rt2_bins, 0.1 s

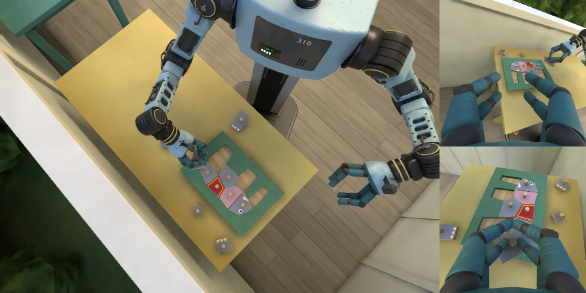R 458 -124 120, 11 68 -73, 99 -17 0, 0, tips 19 -7 129, 19 6 129, -19 13 131, -19 -12 131. L 406 280 248, 56 -64 -52, -58 -76 30, 38, tips 19 27 131, 19 -27 131, -19 -27 131, -19 27 131. Base. Camera 571 0 976, -20 -9 -97, -38 92 -1

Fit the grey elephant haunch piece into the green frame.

0 126 132 127 129 128 143 255 128 128 128 128 128 128 128 128 128 128 128 128 128 128 128 128 128 128 169 128 128 128 128 128 128 128 128 128 128 128 128 128 128 128
